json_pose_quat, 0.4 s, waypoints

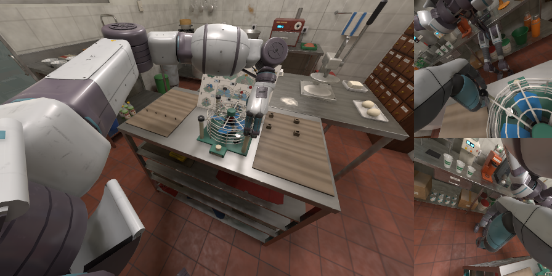R 620 -439 284, 0 0 -100, -100 9 0, 36, tips 21 30 153, 30 86 155, 6 86 155. L 617 228 144, 1 -1 -100, 85 52 0, 20, tips 22 -37 153, 30 -79 154, 5 -78 155. Base. Head 45 45. Camera 215 58 495, 50 50 -70, 71 -71 0
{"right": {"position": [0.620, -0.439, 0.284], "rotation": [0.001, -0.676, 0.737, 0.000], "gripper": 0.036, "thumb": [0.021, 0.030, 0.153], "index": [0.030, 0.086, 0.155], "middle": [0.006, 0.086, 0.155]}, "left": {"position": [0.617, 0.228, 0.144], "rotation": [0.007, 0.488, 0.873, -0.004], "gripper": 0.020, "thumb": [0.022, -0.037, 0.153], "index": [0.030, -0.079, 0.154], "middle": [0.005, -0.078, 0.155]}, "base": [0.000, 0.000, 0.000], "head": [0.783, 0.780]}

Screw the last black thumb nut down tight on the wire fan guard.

{"right": {"rotation": [0.002, -0.676, 0.737, 0.001]}, "left": {"position": [0.617, 0.227, 0.144], "rotation": [0.000, 0.671, 0.741, -0.001], "gripper": 0.024, "thumb": [0.022, -0.035, 0.153]}, "head": [0.781, 0.780]}
